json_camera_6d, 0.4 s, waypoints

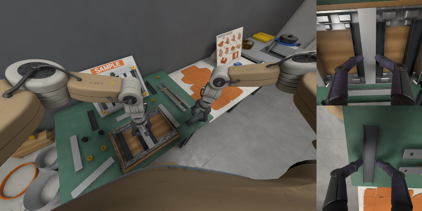R 242 73 662, 0 59 81, -55 -67 49, 31, tips 0 -24 146, 0 24 147. L -81 146 579, 3 63 78, -84 43 -32, 25, tips 0 21 145, 0 -20 146. Base. Camera 598, 0 -59 -81
{"right": {"position": [0.242, 0.073, 0.662], "rotation": [-0.836, 0.444, -0.323, -0.549, -0.675, 0.493], "gripper": 0.031, "thumb": [0.000, -0.024, 0.146], "index": [0.000, 0.024, 0.147]}, "left": {"position": [-0.081, 0.146, 0.579], "rotation": [0.534, 0.647, -0.545, -0.845, 0.432, -0.315], "gripper": 0.025, "thumb": [0.000, 0.021, 0.145], "index": [0.000, -0.020, 0.146]}, "base": [0.000, 0.000, 0.000]}

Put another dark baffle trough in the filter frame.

{"right": {"position": [0.242, 0.073, 0.663], "rotation": [-0.834, 0.449, -0.321, -0.552, -0.674, 0.492], "gripper": 0.012, "thumb": [0.000, -0.009, 0.141], "index": [0.000, 0.002, 0.138]}, "left": {"position": [-0.081, 0.149, 0.586], "rotation": [0.535, 0.680, -0.501, -0.845, 0.434, -0.313], "gripper": 0.011, "thumb": [0.000, -0.001, 0.135], "index": [0.000, 0.013, 0.130]}, "base": [0.000, 0.000, 0.000]}
